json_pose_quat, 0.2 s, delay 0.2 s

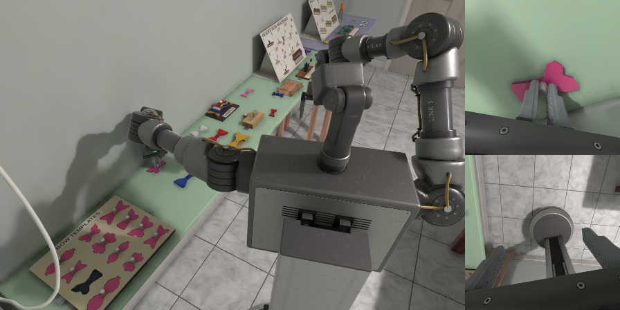R 457 11 1310, 0 0 -100, 0 -100 0, 110. L 471 696 928, 7 5 -100, -57 82 0, 13. Base. Camera -519 110 1953, 73 16 -66, 21 -98 0
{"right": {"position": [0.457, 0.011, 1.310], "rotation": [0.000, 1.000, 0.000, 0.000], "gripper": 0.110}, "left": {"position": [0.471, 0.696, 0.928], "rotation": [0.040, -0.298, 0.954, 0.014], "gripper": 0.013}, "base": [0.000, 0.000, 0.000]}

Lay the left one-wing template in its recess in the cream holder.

{"left": {"position": [0.462, 0.696, 0.982], "rotation": [0.040, -0.298, 0.954, 0.015], "gripper": 0.000}}
